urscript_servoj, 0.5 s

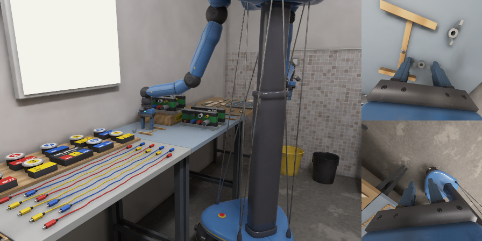R joints 50 -4 115 0 -111 -150, 286 -461 161, 0 0 -100, -98 -17 0, 34. L joints 48 16 65 0 -80 -90, 378 542 19, 0 0 -100, 67 74 0, 54. Torso joints 806. Base. Camera -1240 875 456, 92 -32 -23, -33 -94 -1
servoj([0.8724, -0.0750, 2.0123, 0.0008, -1.9354, -2.6187]) # right
rq_move(161) # right
servoj([0.8322, 0.2748, 1.1311, 0.0008, -1.4037, -1.5662]) # left
rq_move(109) # left
set_torso([0.806])
set_base([0.000, 0.000, 0.0000])

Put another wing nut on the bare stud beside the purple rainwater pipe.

servoj([0.8317, 0.2758, 1.1280, 0.0005, -1.4026, -1.5655]) # left
rq_move(171) # left
